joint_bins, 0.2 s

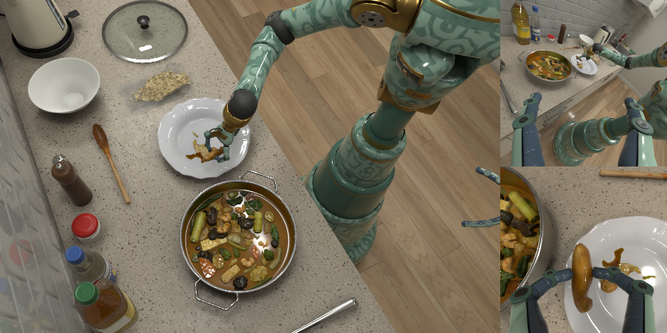R joints -20 44 16 106 -153 66 -51, 309 -435 95, 43 -30 -85, -58 -82 0, 17, tips 0 -15 84, 0 13 85. L joints 54 40 -30 95 -61 88 -119, 382 84 378, -17 -89 -43, -93 1 36, 83, tips 0 50 96, 0 -49 97. Torso joints 585. Camera 787 -246 1027, -46 -8 -89, -30 95 6

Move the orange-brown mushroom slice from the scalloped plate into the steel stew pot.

164 133 95 109 134 121 109 7 128 128 128 128 128 128 128 128 128 128 128 128 128 255 128 128 128 128 128 128 128
